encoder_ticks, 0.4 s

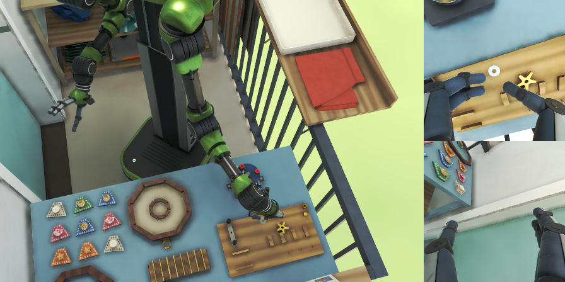R joints -10 -45 138 7 -49 12, 391 -168 226, 99 7 -15, 16 -26 95, 126, tips 0 -75 146, 12 74 147, -12 74 147. L joints 62 15 81 -35 -70 -125, 275 717 65, -3 4 -100, -38 92 5, 27, tips 0 22 130, 12 -21 131, -12 -22 131. Torso joints 756. Base. Camera 811 724 1674, -40 -20 -89, -51 86 3
1930,1532,3614,2131,1488,2183,126,0,-75,146,12,74,147,-12,74,147,2748,2221,2967,1654,1253,626,27,0,22,130,12,-21,131,-12,-22,131,756,0,0,2048

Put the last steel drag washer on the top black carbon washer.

1930,1532,3614,2130,1488,2185,126,0,-75,146,12,74,147,-12,74,147,2749,2224,2890,1639,1320,675,27,0,22,130,12,-21,131,-12,-22,131,756,0,0,2048
